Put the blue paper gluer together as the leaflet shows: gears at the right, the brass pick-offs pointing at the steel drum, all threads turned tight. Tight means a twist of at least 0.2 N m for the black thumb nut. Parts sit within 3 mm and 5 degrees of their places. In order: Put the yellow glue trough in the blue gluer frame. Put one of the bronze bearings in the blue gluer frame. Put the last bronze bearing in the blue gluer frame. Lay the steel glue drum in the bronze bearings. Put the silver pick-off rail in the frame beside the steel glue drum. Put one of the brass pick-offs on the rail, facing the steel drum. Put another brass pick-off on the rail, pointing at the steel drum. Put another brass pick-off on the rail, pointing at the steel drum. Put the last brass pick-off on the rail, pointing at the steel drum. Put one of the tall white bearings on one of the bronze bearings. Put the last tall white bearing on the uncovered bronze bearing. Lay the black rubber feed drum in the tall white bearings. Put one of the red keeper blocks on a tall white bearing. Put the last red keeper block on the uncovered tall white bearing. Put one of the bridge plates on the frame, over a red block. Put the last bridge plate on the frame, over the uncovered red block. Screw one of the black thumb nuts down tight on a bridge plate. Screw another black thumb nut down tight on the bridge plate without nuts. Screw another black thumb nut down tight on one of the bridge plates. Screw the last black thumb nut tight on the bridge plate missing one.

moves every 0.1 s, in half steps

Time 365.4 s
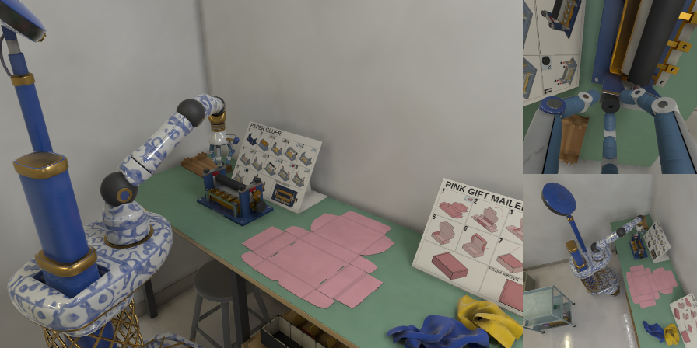C525 R449691689500600500415500447032t500476647i520512646m479512647e436612611

R498500499500394500500
R500500500500436500500
R501500498500478500500
R500500500500496500500
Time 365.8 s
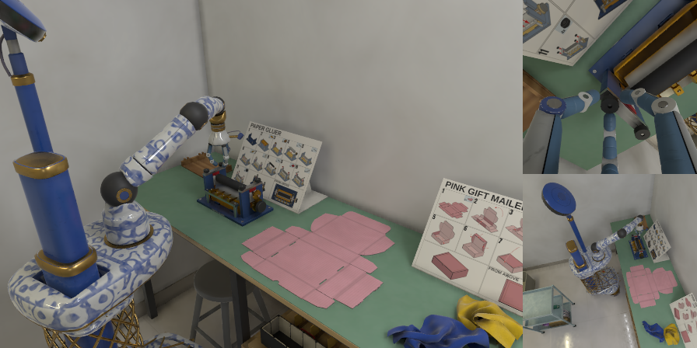C525 R449691689500600500451500413032t500476647i520512646m479512647e438614610

hold
hold
R500500500500510500500t500503500i499499500m503499500
R500500500500520500500t500505500i497498500m505498500
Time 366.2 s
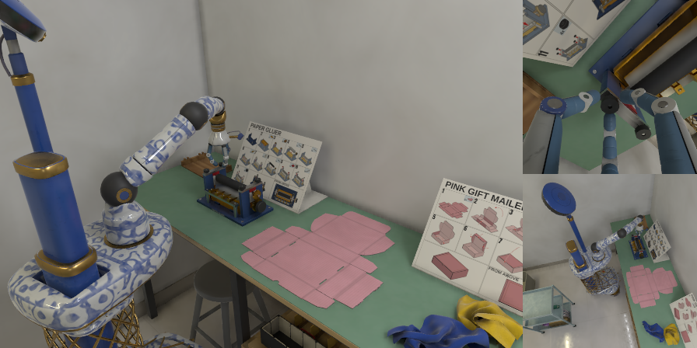C525 R449691689500600500448500415030t500477647i520512646m480511647e438614610

R499498502500530500500t500505500e500500500
R499498502500544500500t500505500i497498500m505497500
R500500500500572500500t500505500i497498500m501499499
R500500500500598500500t500505500i496498500m500499499
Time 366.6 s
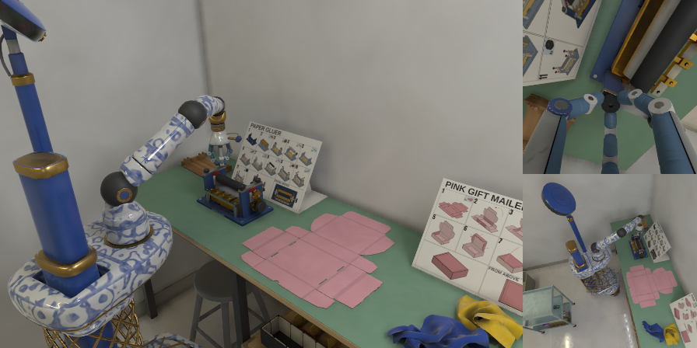C525 R449691689500600500417500445022t500483647i517510647m483510647e437613611

R501500498500612500500t500501500i499500500m503498499
R501500498498616499500t500505497i494497497m508495497
R500500500498616499500t500509495i489494494m513493494
R500500500500616500500t500511494i486492492m515492492e483488507
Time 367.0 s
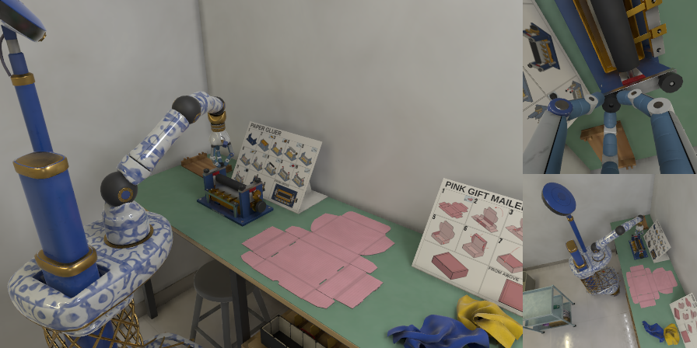C525 R449691689500600500404500527019t500484646i517509646m485509646e432609612

R500498500500614500500m513493494
R498498499498614499500
R500498500498616499500
R499498502500614500500
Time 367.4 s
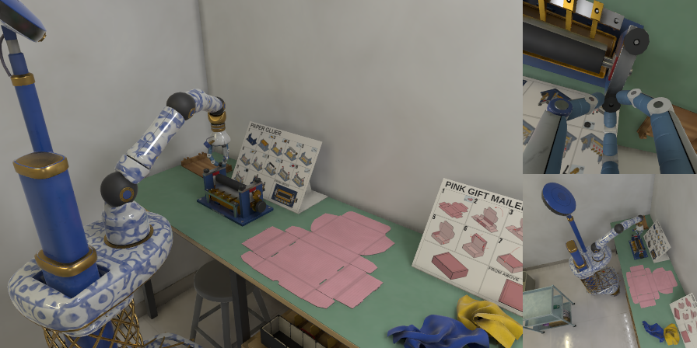C525 R449691689500600500457500590019t500483646i517508646m486509646e428606614

R499498502500614500500
R499498502500614500500e481492509
R499498502500616497500
R500498503500616497500
